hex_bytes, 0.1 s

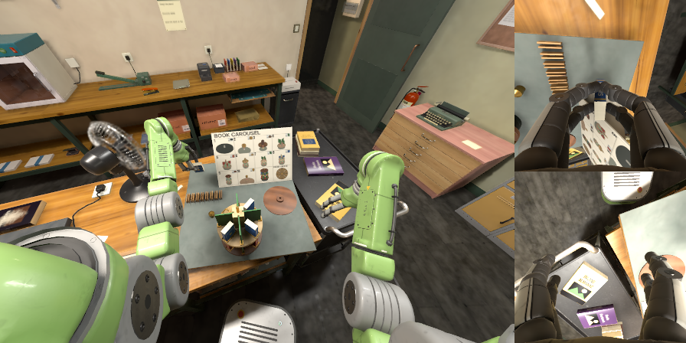R 321 578 299, 0 100 -1, -98 0 17, 126, tips 18 -74 147, 18 74 147, -18 74 147, -18 -74 147. L -308 600 565, 15 96 23, -18 -20 96, 0, tips 19 6 146, 18 -7 146, -18 -15 146, -18 15 146. Base. Head 10 48. Camera 791, 0 75 66, 100 0 0

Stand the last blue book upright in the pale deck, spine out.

8167F77F98008008000008008008008008008008008008008008008007FC7EC7EC800800800FFF8008008008008008008008008008008008006E2788800800800
